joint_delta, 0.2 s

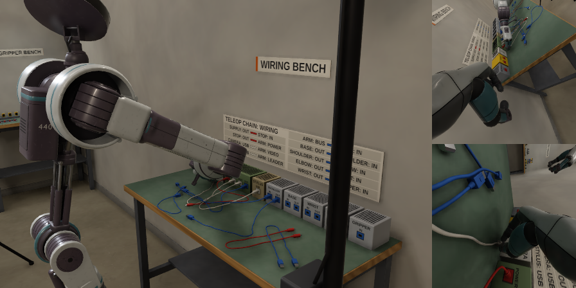R joints 72 10 -97 78 11 -29 4, 741 248 25, 75 1 -66, 0 100 1, 0, tips 21 46 153, 24 71 155, 8 54 93. L joints 108 73 -124 56 -27 62 57, 654 752 206, 37 10 -92, -27 96 -1, 15, tips 25 -34 133, 26 -83 135, 8 -54 93. Torso joints 557. Base. Camera -370 -1276 739, 58 77 -27, 80 -60 -2

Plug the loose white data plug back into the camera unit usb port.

R500500500498500502500500t503498501i500500500m500500500 L500500500499500500500501t500500500i501500500m501500500 B500500500
